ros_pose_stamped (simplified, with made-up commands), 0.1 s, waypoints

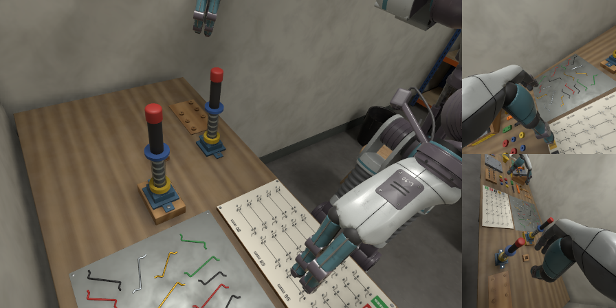R 477 -446 352, 11 -9 -99, 65 76 0, 42, tips 21 27 153, 34 89 154, 9 90 154. L 584 143 256, 0 0 -100, -100 0 0, 119, tips 21 13 152, 30 -130 154, 6 -130 154. Base. Camera 874 216 644, -46 -56 -69, -83 55 11
right_pose: {position: {x: 0.4766, y: -0.4461, z: 0.3525}, orientation: {x: 0.345, y: 0.936, z: -0.024, w: 0.067}}
right_gripper: {position: 0.0422}
right_thumb: {thumb_x: 0.0213, thumb_y: 0.0268, thumb_z: 0.1529}
right_index: {index_x: 0.0337, index_y: 0.0890, index_z: 0.1543}
right_middle: {middle_x: 0.0090, middle_y: 0.0898, middle_z: 0.1542}
left_pose: {position: {x: 0.5839, y: 0.1431, z: 0.2556}, orientation: {x: -0.707, y: 0.707, z: 0.000, w: 0.000}}
left_gripper: {position: 0.1190}
left_thumb: {thumb_x: 0.0213, thumb_y: 0.0135, thumb_z: 0.1519}
left_index: {index_x: 0.0300, index_y: -0.1296, index_z: 0.1536}
left_middle: {middle_x: 0.0058, middle_y: -0.1301, middle_z: 0.1545}
base: {forward: 0.0000, left: 0.0000, turn_left: 0.000}

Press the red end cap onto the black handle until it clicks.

finished: true
